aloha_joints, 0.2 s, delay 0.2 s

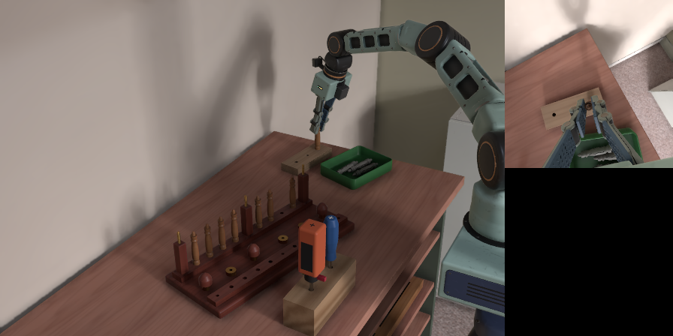R joints 53 71 40 47 -37 55 -11, 644 -445 102, 30 -8 -95, -24 -97 0, 13. Torso joints 429. Base. Camera -139 1143 938, 47 -74 -48, -85 -52 -4
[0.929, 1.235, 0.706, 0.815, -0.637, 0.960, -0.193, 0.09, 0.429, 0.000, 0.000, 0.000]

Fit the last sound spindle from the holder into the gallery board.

[0.929, 1.221, 0.708, 0.812, -0.631, 0.975, -0.195, 0.05, 0.429, 0.000, 0.000, 0.000]
